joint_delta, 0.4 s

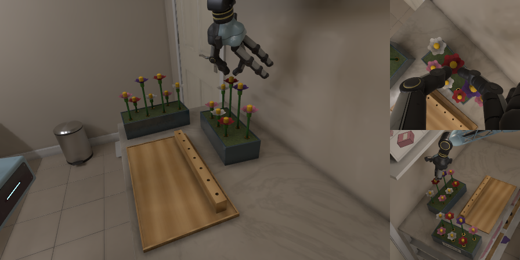R joints -21 34 12 79 0 46 68, 790 441 280, 25 28 -93, 78 -63 2, 10, tips 0 -18 175, 30 124 157, 0 15 178, -30 124 158. Torso joints 440. Camera 543 -266 479, 13 85 -51, 98 -18 -5

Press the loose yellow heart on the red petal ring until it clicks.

R500500500499500501500490t500506501i500500500m500493500r500501499
